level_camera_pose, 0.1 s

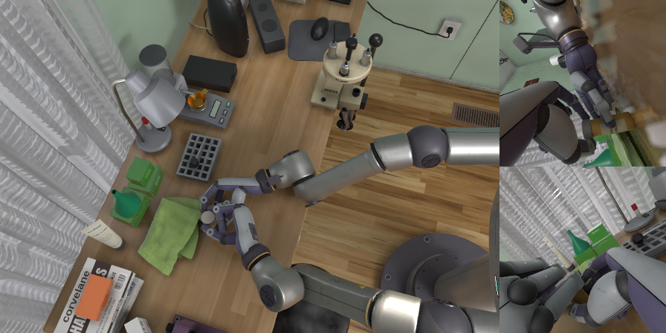R -168 986 295, -51 27 -81, -85 -4 53, 26, tips 18 28 137, 24 72 138, 6 70 137, -11 28 71. L -167 943 289, -90 32 28, -24 18 -95, 9, tips 17 -27 136, 24 -73 138, 6 -32 79, -11 -27 71. Camera 1025, -7 91 41, 100 7 0
R458746324449527419415496553026t500500500i500500500m500500500r500500500 L458736322410532528476518405009t500500500i500500500m500500500r500500500

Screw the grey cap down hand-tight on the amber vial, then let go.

R458746324449527419415496552032t499495500i501505500m500506500r500500502 L458735322409532527478518404013t500504500i501495500m500499503r500500502
